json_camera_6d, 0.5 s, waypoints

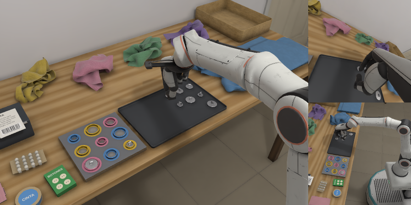R 52 -33 1077, -2 77 63, -16 -63 76, 2, tips 24 50 155, 26 84 156, 9 62 105, -14 58 94, -30 56 85. Camera 1529, 2 -76 -65
{"arm": {"position": [0.052, -0.033, 1.077], "rotation": [-0.988, 0.085, -0.131, -0.156, -0.629, 0.762], "gripper": 0.002, "thumb": [0.024, 0.050, 0.155], "index": [0.026, 0.084, 0.156], "middle": [0.009, 0.062, 0.105], "ring": [-0.014, 0.058, 0.094], "little": [-0.030, 0.056, 0.085]}}

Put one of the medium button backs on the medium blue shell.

{"arm": {"position": [0.150, -0.102, 1.185], "rotation": [-0.989, -0.105, 0.109, 0.151, -0.637, 0.756], "gripper": 0.002, "thumb": [0.024, 0.049, 0.155], "index": [0.025, 0.084, 0.156], "middle": [0.009, 0.062, 0.105], "ring": [-0.014, 0.058, 0.093], "little": [-0.030, 0.056, 0.085]}}
